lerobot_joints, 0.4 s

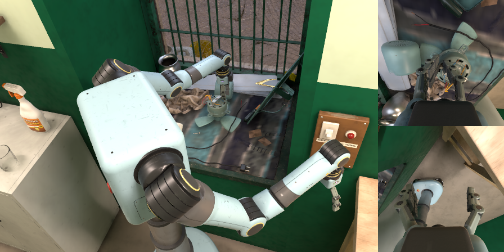R joints 30 0 86 0 -115 0, 516 -241 248, 0 0 -100, 0 -100 0, 104. L joints 38 24 44 19 -84 -54, 535 485 135, 1 0 -100, -59 -81 -1, 10. Torso joints 553. Camera -50 -677 1342, 21 65 -73, 90 -43 -12
{"right_j1.pos": 29.7, "right_j2.pos": 0.0, "right_j3.pos": 86.1, "right_j4.pos": 0.0, "right_j5.pos": -115.2, "right_j6.pos": 0.0, "right_grip.pos": 100, "left_j1.pos": 37.9, "left_j2.pos": 24.3, "left_j3.pos": 44.1, "left_j4.pos": 19.2, "left_j5.pos": -83.7, "left_j6.pos": -53.6, "left_grip.pos": 9, "t1.pos": 552.5}

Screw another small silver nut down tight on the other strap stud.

{"right_j1.pos": 29.7, "right_j2.pos": 0.0, "right_j3.pos": 86.2, "right_j4.pos": 0.0, "right_j5.pos": -115.2, "right_j6.pos": 0.0, "right_grip.pos": 100, "left_j1.pos": 39.3, "left_j2.pos": 24.7, "left_j3.pos": 41.4, "left_j4.pos": 19.5, "left_j5.pos": -82.7, "left_j6.pos": -13.1, "left_grip.pos": 15, "t1.pos": 552.5}
